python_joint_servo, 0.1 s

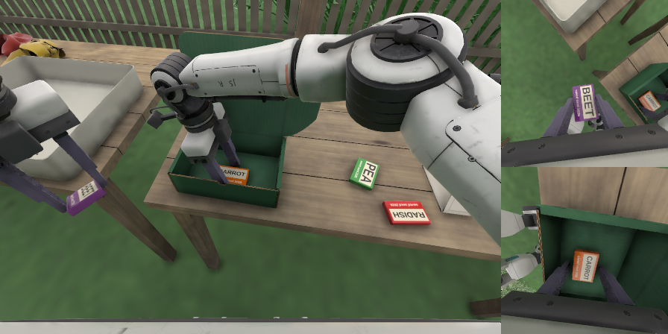R joints 96 -15 -112 56 -75 90 -12, 458 49 821, -5 -27 -96, 98 -18 0, 71. L joints 133 69 -119 129 -72 90 105, 333 285 949, 0 0 -100, 75 -66 0, 54. Torso joints 299. Base. Head 0 53. Camera 145 0 1261, 61 0 -79, 0 -100 0
right.servo_j([1.670, -0.269, -1.956, 0.972, -1.305, 1.568, -0.203])
right.gripper.move(0.071)
left.servo_j([2.314, 1.203, -2.080, 2.260, -1.262, 1.565, 1.836])
left.gripper.move(0.054)
torso.move(0.299)
base.move(0.000, 0.000, 0.000)
head.move(0.000, 0.919)

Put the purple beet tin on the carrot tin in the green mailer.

right.servo_j([1.713, -0.258, -1.929, 0.990, -1.286, 1.601, -0.201])
left.servo_j([2.315, 1.204, -2.080, 2.262, -1.262, 1.566, 1.837])
left.gripper.move(0.044)
head.move(-0.003, 0.918)
